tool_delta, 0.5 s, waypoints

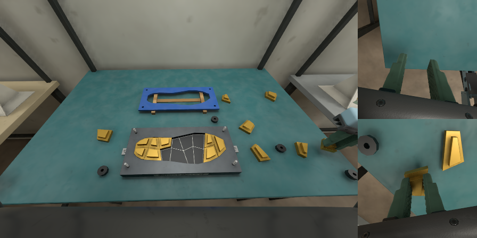R 484 341 171, 1 100 -1, -91 1 41, 18. L -456 264 107, -1 100 -1, 99 0 -17, 32. Base. Head 0 52. Camera 390, 0 78 62, 100 0 0

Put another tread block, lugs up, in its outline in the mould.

R550609459500500566489 L500499500500501500500 B500500500
